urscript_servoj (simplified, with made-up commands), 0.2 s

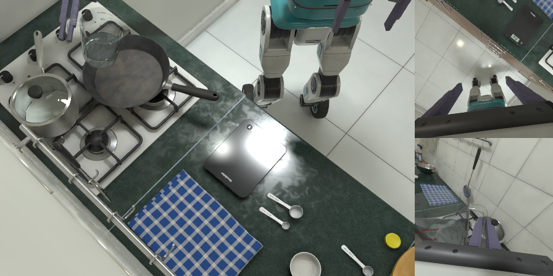R joints -6 64 83 65 -106 85 -63, 324 -823 271, 91 -19 -37, -9 -96 26, 10. L joints 126 6 -85 80 -56 103 -101, 372 -26 326, 0 0 -100, 0 -100 0, 128. Torso joints 383. Camera 1049 -452 1158, -41 1 -91, 4 100 -1
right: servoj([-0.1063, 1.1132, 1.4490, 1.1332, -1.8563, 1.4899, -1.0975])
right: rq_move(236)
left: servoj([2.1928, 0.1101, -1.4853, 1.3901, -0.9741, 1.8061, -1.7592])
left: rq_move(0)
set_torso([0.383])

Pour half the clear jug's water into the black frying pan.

right: servoj([-0.1230, 1.1075, 1.4805, 1.1231, -1.8818, 1.4534, -1.1999])
right: rq_move(255)
left: servoj([2.1931, 0.1120, -1.4851, 1.3926, -0.9740, 1.8060, -1.7586])
